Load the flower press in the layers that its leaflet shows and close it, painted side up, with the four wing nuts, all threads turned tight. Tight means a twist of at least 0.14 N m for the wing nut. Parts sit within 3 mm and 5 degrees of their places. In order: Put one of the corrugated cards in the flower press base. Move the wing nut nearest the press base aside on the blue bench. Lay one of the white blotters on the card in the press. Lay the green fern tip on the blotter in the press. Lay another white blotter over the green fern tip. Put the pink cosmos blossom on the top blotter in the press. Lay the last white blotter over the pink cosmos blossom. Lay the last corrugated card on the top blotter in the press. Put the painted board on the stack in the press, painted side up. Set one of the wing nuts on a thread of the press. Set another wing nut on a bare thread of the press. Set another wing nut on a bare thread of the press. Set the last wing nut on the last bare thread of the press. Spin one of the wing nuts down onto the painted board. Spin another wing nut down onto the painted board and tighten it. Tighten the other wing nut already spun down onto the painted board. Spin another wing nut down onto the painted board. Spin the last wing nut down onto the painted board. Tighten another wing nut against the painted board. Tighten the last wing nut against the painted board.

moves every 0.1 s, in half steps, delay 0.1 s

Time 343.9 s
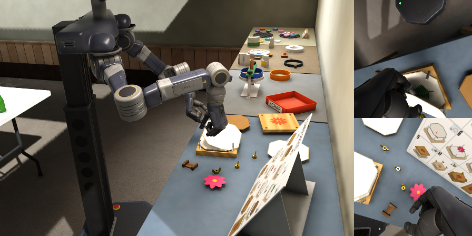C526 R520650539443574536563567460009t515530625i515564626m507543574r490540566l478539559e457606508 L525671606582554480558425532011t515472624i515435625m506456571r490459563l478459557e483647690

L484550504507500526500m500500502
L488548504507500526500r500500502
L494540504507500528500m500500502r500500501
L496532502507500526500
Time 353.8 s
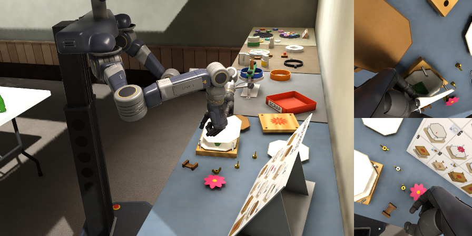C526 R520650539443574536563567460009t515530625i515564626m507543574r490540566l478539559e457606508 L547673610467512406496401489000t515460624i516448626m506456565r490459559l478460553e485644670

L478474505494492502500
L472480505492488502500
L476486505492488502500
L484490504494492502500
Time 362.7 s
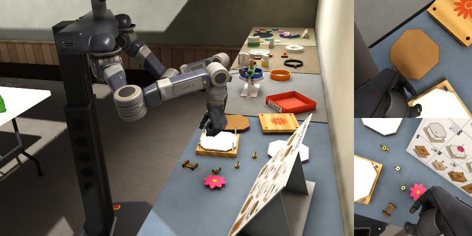C526 R519650538444574536562567460009t515530625i515564626m507543574r490540566l478539559e457606508 L544670618487574434487433427009t515471624i515435625m507457574r490460566l479461559e484645669

B506507457
B507509446
B509511437
B510512431
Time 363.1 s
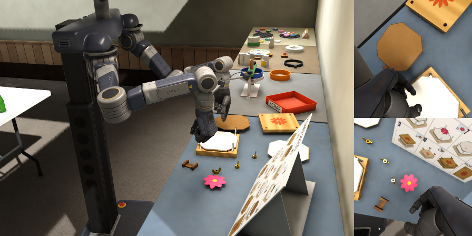C526 R508650527449574544556567452009t515530625i515564626m507543574r490540566l478539559e445606506 L544670603478574436477433430009t515471624i515435625m507457574r490460566l479461559e491645662

B510512428
B510511429
B510511433
B509510440
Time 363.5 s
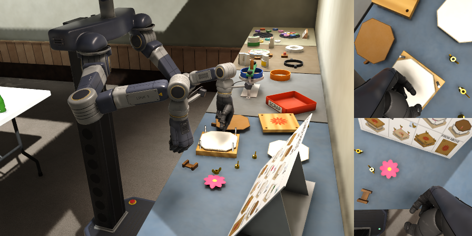C526 R489650513460574553545567441009t515530625i515564626m507543574r490540566l478539559e422606506 L540670579465574442462433436009t515471624i515435625m507457574r490460566l479461559e501645649

B507508450
B505506463
B503504477
hold
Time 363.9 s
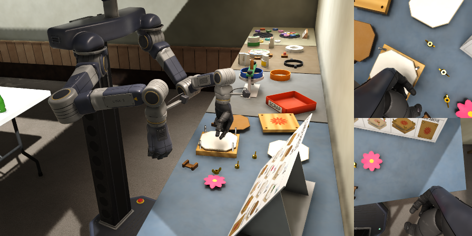C526 R475650506468574559536567435009t515530625i515564626m507543574r490540566l478539559e406606509 L535670565458574448454433442009t515471624i515435625m507457574r490460566l479461559e506645638

hold
R500498504500498500500t500502500i500498500 B500500500
R506502506500484500500
R513506511501468502500
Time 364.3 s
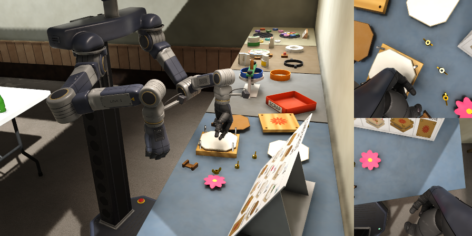C526 R474650506467574558537567436008t515530625i515564626m507543574r490540566l478539559e405606509 L535670564457574448453433443009t515471624i515435625m507457574r490460566l479461559e507645636

R521510516501454502500
R524512521503444501500
R524512521503440501500e544494500
R522512522501440502500e542492501
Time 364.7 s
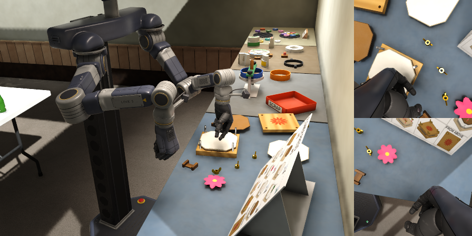C526 R478652508447573544556569454006t515532625i516563626m507543574r490540566l478539559e412606509 L535670564457574448453433443009t515471624i515435625m507457574r490460566l479461559e507645636

R521512520501440502500e543494502
R522514522501440502500
R522514522499440503500
R520514523499440503500
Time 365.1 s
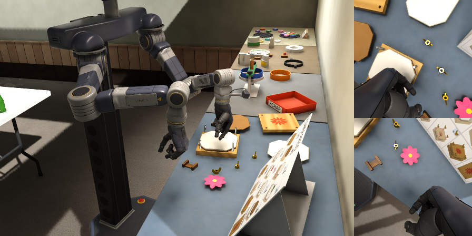C526 R483655511432571516569570484006t515532625i516563626m507543574r490540566l478539559e421605509 L535670564457574448453433443009t515471624i515435625m507457574r490460566l479461559e507645636

R518512522500440500500
R518512522500440500500e531492505
R518512522498440501500
R518512522498440504500
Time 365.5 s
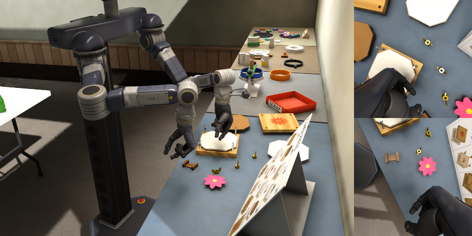C526 R487659514430570484568571516006t515532625i516563626m507543574r490540566l478539559e428605511 L535670564457574448453433443009t515471624i515435625m507457574r490460566l479461559e507645636

R515514521499440503500
R515512521498440501500
R515512521498442501500
R515512521498442501500e516494504
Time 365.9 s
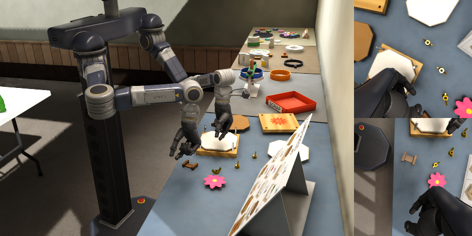C526 R491662517444568454553573543006t515532625i516563626m507543574r490540566l478539559e433605512 L535670564457574448453433443009t515471624i515435625m507457574r490460566l479461559e507645636

R514512520497440502500
R513512518496440500500
R511514519497440499500
R510514517497440499500
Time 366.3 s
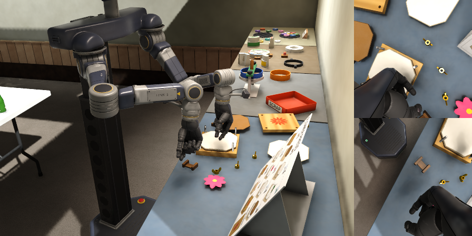C526 R496665520469567432528575560006t515532625i516563626m507543574r490540566l478539559e435604513 L535670564457574448453433443009t515471624i515435625m507457574r490460566l479461559e507645636

R512512516497440499500e500498500
R511512514497442499500e496492498
R511512514497442499500
R511512514496440500500
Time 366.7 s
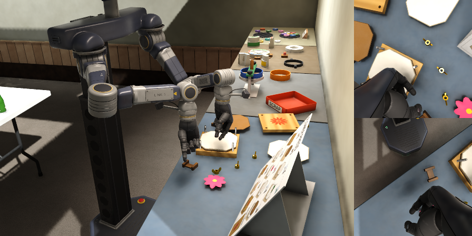C526 R500668522502565424500576565006t515532625i516563626m507543574r490540566l478539559e435604512 L535670564457574448453433443009t515471624i515435625m507457574r490460566l479461559e507645636

R513512513497440499500
R513514513496440498500
R512514512496440498500e484498496
R512512512498440497500e481494495
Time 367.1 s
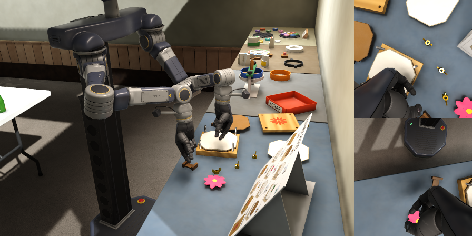C526 R504671525536563431472578556006t515532625i516563626m507543574r490540566l478539559e432604511 L535670564457574448453433443009t515471624i515435625m507457574r490460566l479461559e507645636

R512512509498440497500e478496494
R514512508498440497500e479502496
R514512508498442497500e479500496
R512512509498446497500
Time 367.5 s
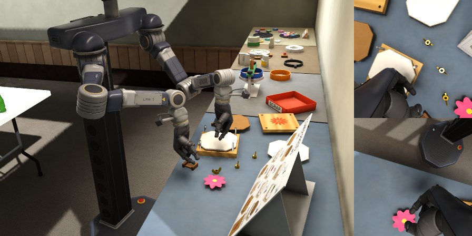C526 R508674528564561453452579537006t515532625i516563626m507543574r490540566l478539559e426603510 L535670564457574448453433443009t515471624i515435625m507457574r490460566l479461559e507645636

R510508506499456498500
R508504505499470498500
hold
R500500504500496500500
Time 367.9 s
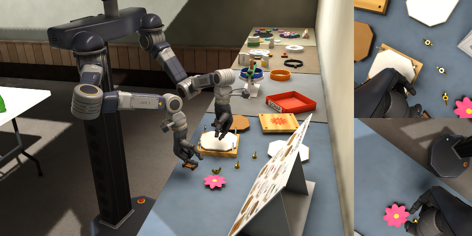C526 R511676529576559472445581522006t515532625i516563626m507543574r490540566l478539559e423603510 L535670564457574448453433443009t515471624i515435625m507457574r490460566l479461559e507645636

hold
hold
R502522499498500497500
R507546496496502493500
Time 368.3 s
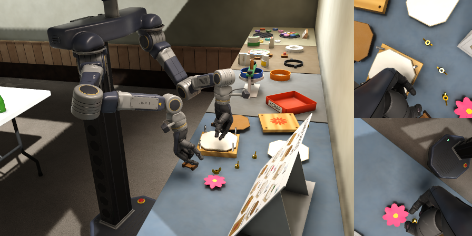C526 R511676529576559473445581522006t515532625i516563626m507543574r490540566l478539559e423604510 L535670564457574448453433443009t515471624i515435625m507457574r490460566l479461559e507645636

R510562494495502491500
R512566493495500491500
R509556495497500495500
R506538499
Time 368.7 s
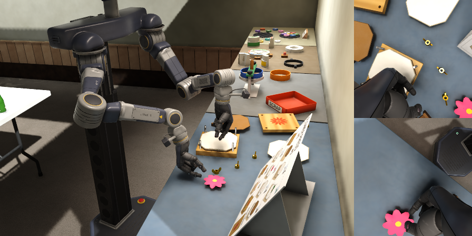C526 R514690527579554471450584519006t515532625i516563626m507543574r490540566l478539559e423612511 L535670564457574448453433443009t515471624i515435625m507457574r490460566l479461559e507645636

R511518498
R517504497
R520500495
R519500496499500498500
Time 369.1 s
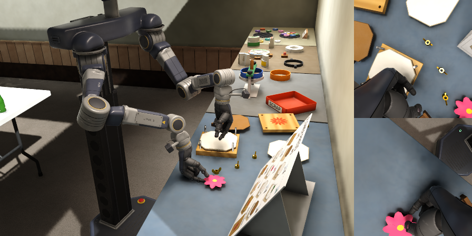C526 R517693526579553470450584519006t515532625i516562626m507543574r490540566l478539559e426615512 L535670564457574448453433443009t515471624i515435625m507457574r490460566l479461559e507645636

R510498497i499501500
R503498501
Ri499501499
hold
R499498503t500505500i501495500
R498494501499500498500t500506500i500497501
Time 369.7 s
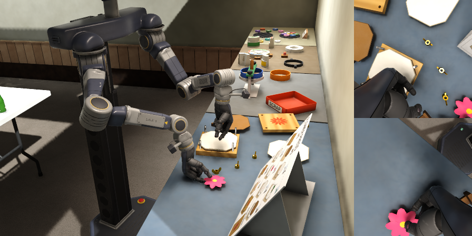C526 R519694525579553470451585519006t515532625i515562625m507543574r490540566l478539559e427615513 L535670564457574448453433443009t515471624i515435625m507457574r490460566l479461559e507645636

R497492502496500493500t500506500i500496501
R495492503494500485500t500506500i501494500
R493494504491500477500t500505500i501493500
R490494503490500471500t500505499i501493499
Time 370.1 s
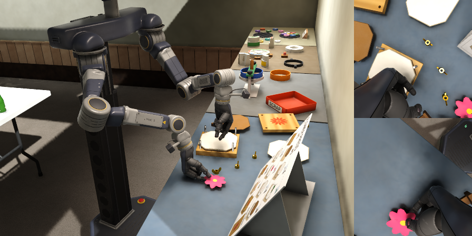C526 R518692525582548469455588517000t515538625i516557626m507543574r490540566l478539559e425616513 L535670564457574448453433443009t515471624i515435625m507457574r490460566l479461559e507645636

R490494503490500471500t500505498i501494498m500500499r500500499
R493494504491500477500t501505498m500500497r500500497l501500498e467532510
R496492505493500484500t501506498i501494498e477522509
R499484505495500487500m500500497r500500497l501500497
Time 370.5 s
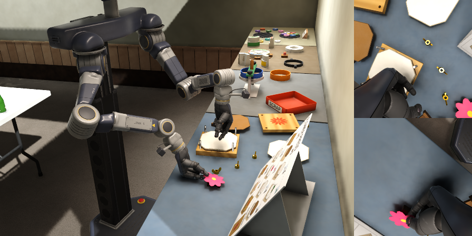C526 R517691525590528466473596510000t515540624i517553626m507543573r490540565l478539559e415623514 L535670564457574448453433443009t515471624i515435625m507457574r490460566l479461559e507645636

R498474504495502487500m500500497r500501498
R497468502495500484500l500501498
R497468502495500484500
R499480503496500489500
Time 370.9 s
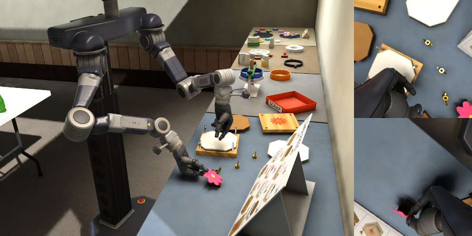C526 R517685526592517465484598507000t515540624i517553626m507544569r491541562l479540556e410626515 L535670564457574448453433443009t515471624i515435625m507457574r490460566l479461559e507645636

R499492503
hold
hold
R499470503 L517498525
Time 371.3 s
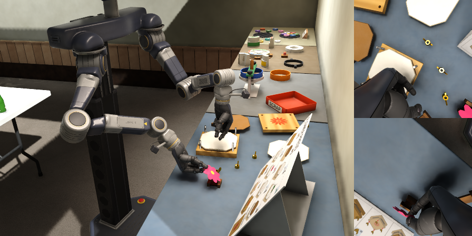C526 R517683526593512465489599505000t515540624i517553626m507544569r490541562l479540555e407628516 L535670564457574448453433443009t515471624i515435625m507457574r490460566l479461559e507645636

R501440509 L539498549
R509428534498498501500r499500499 L556500571
R518432566498496501500 L566502584
R526446587500496500500 L571502588
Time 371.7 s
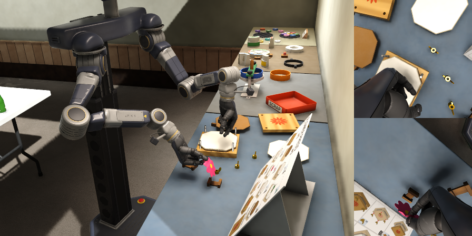C526 R517673528593512465488599505000t515540624i517553626m507544569r490541561l479540555e409622514 L542670572457574448453433443009t515471624i515435625m507457574r490460566l479461559e509646641

R529460599500496500500 L570500586
R529472604500494500500 L569500585
R527478605500494500500e587526530 L569500585
R527484605500494500500 L569500585
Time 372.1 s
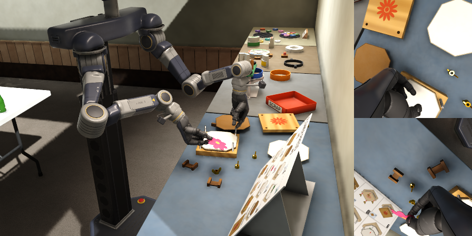C526 R524664549594513469488599504000t515540624i517553626m507544569r490541561l479540555e425623515 L558671591457574448453432443009t515471624i515435625m507457574r490460566l479461559e514647650

R527492605499494498500 L570500586e533482541
R530500605499494498500 L570500586
R530504605500494500500 L569500585
R525510601500494500500 L567500581
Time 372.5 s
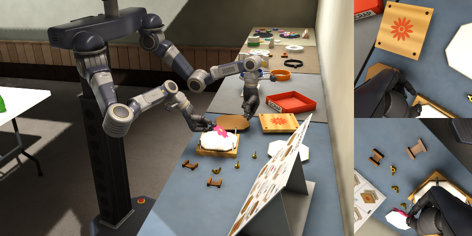C526 R530662572596512473488599503000t515540624i517553626m507544569r490541561l479540555e445629525 L573671610457574448453432443009t515471624i515435625m507457574r490460566l479461559e520644659

R522516592 L561498575
R513522562500496500500 L546498559
R506526529 L530498538
R500518507 L512498516
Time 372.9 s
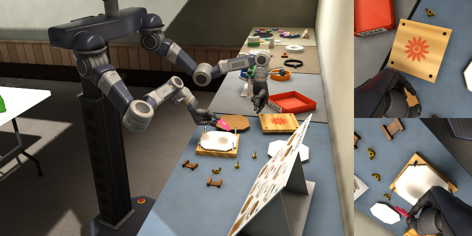C526 R536665591596513476488599503000t515540624i517553626m507544569r490541561l479540555e458632538 L587671626457573448454432443009t515471624i515435625m507457574r490460566l479461559e526638665

hold
hold
hold
hold
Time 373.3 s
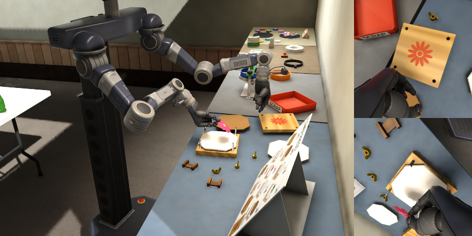C526 R536668592596513477488599503000t515540624i517553626m507544569r490541561l479540555e459633539 L589671628457574448453432443009t515471624i515435625m507457574r490460566l479461559e527637665

hold
hold
R496498498 L493498497
hold
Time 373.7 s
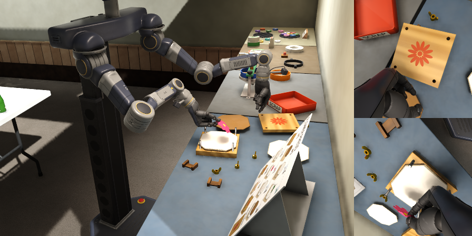C526 R536668592596513477487599503000t515540624i517553626m507544569r490541561l479540555e458633538 L589671628457574448453433443009t515471624i515435625m507457574r490460566l479461559e527637665

hold
hold
R499518498
R501536497501500502500
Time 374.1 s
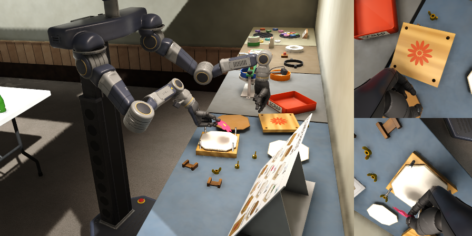C526 R536668591596513477487599503000t515540624i517553626m507544569r490541561l479540555e458633538 L589671627457574448453433443009t515471624i515435625m507457574r490460566l479461559e527637665

R497540499502500508500
R493536500503500517500
R488528503505500525500
R485518502507500528500
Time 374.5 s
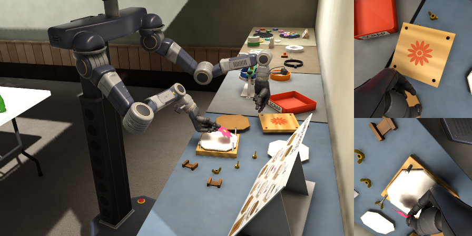C526 R536676591595519477481598504000t515540624i517553626m507544569r490541561l479540555e458635539 L589671627457574448453433443009t515471624i515435625m507457574r490460566l479461559e527637665

R483514503507500531500
R483514503507500531500
R485512502507500528500
R486510504506500526500
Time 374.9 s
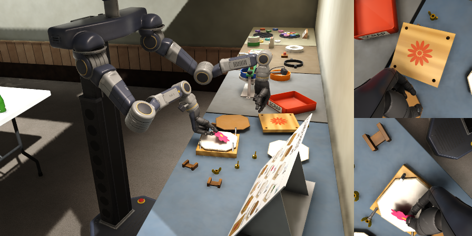C526 R533681592589541478460591509000t515540624i517553626m507544569r490541561l479540555e460633540 L589671627457574448453433443009t515471624i515435625m507457574r490460566l479461559e527637665

R489508502505500520500
R492506502503500512500
R494502501501500506500
hold
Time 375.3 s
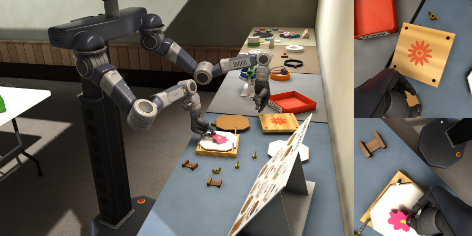C526 R530683593581555480446584512000t515540624i517553626m507544569r490541561l479540555e461632541 L589671627457574448453433443009t515471624i515435625m507457574r490460566l479461559e527637665

hold
hold
hold
R499498498500504500500t500503499i500497499
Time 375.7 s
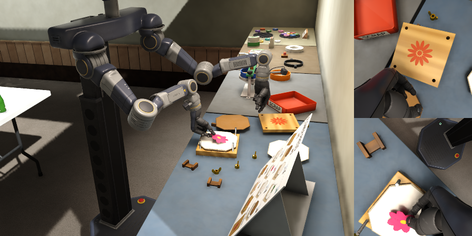C526 R530684593581556480446583512000t515540624i517553626m507544569r490541561l479540555e461632541 L589671627457574448453433443009t515471624i515435625m507457574r490460566l479461559e527637665

R499498498500508500500t499500500i500499500
R499496498t500498500i500502500
R499496498500504500500t500497500i500503500
R495494499t501496500i500504500
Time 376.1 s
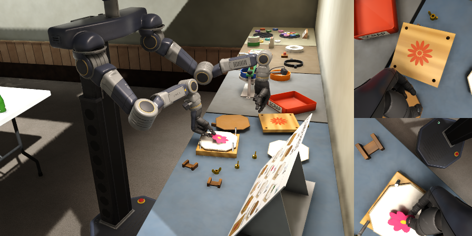C526 R530683592580556478446583514000t515539625i516554626m507544569r490541561l479540555e462632542 L589671627457574448453433443009t515471624i515435625m507457574r490460566l479461559e527637665

R489492502t501493500i499511500m500500501r500500501l500500501
R487492501t500491499i498517500m500500503r500500502l500499502
R488494500t500494500i499511499m500500504r500499503l500499503
R495496499503500510500i499504499m500500502r500499503
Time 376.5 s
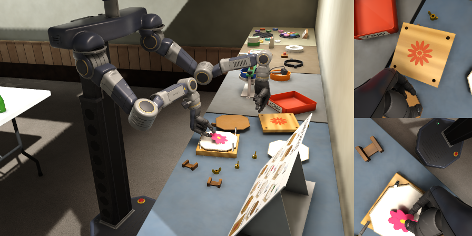C526 R529682592580556477446583515005t515532624i516561626m507543570r490541562l478540556e462632542 L589671627457574448453433443009t515471624i515435625m507457574r490460566l479461559e527637665

R499500498506500522500m499500502r500500502
R500504500506498526500m499500502r500500502l501500501
R500506500506498526500l501500501
R499506498506500526500
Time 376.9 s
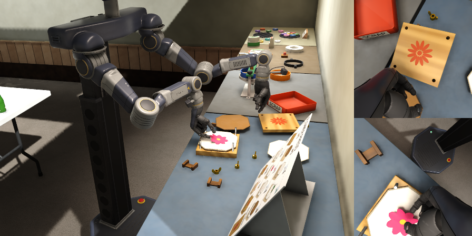C526 R529683592572567479436575517010t515529625i515565625m506543573r490540565l478539558e464631543 L589671627457574448453433443009t515471624i515435625m507457574r490460566l479461559e527637665

R499506498505500525500m500500501l500500501
R496502500505500516500
R490498503
R483498503
